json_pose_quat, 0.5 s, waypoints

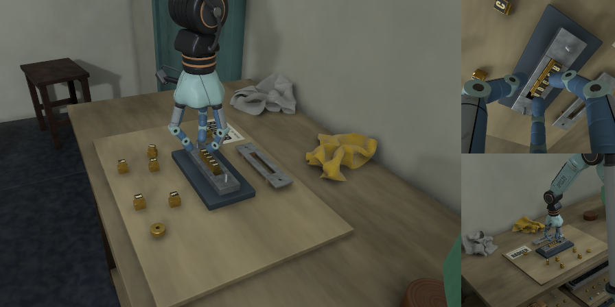R 445 169 92, 2 0 -100, 99 17 2, 31, tips 0 -23 147, 20 12 147, -20 12 146. Base. Camera 298 -417 449, 29 79 -53, 95 -31 5
{"arm": {"position": [0.445, 0.169, 0.092], "rotation": [0.007, 0.645, 0.764, 0.005], "gripper": 0.031, "thumb": [0.000, -0.023, 0.147], "index": [0.020, 0.012, 0.147], "middle": [-0.020, 0.012, 0.146]}, "base": [0.000, 0.000, 0.000]}

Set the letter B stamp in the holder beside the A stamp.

{"arm": {"position": [0.404, 0.220, 0.091], "rotation": [0.004, 0.215, 0.977, 0.000], "thumb": [0.000, -0.023, 0.146], "index": [0.021, 0.012, 0.146], "middle": [-0.021, 0.012, 0.146]}}
